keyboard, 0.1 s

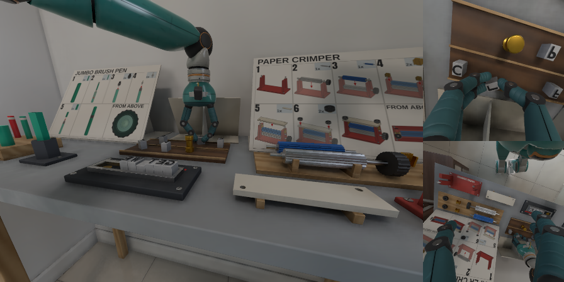R 156 -197 158, 0 100 0, -99 0 -13, 126, tips 0 -75 146, 12 74 147, -12 74 147. L -33 93 403, 0 100 0, -100 0 0, 13, tips 0 15 145, 12 -11 145, -12 -18 147. Base. Camera 926, 0 26 97, 100 0 0

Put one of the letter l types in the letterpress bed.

L> r2 x12 thumb 0 -1 -1 index 0 2 0
